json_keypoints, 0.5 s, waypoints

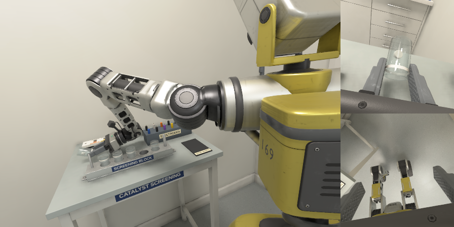R 383 -126 279, 0 0 -100, 0 -100 0, 110. L 204 672 41, -52 82 -26, 85 53 0, 35. Base. Camera -318 195 346, 94 19 -27, 17 -98 -11
{"right": {"points": [383.3, -125.8, 399.3, 383.4, -60.7, 279.3, 383.3, -190.7, 279.3]}, "left": {"points": [265.7, 573.5, 71.4, 227.1, 686.3, 40.7, 180.7, 657.0, 40.6]}, "base": [0.0, 0.0, 0.000]}

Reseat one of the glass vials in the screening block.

{"right": {"points": [383.5, -125.9, 399.4, 383.5, -60.9, 279.4, 383.4, -190.9, 279.4]}, "left": {"points": [267.3, 571.3, 64.0, 224.5, 683.5, 40.7, 184.5, 658.3, 40.7]}}
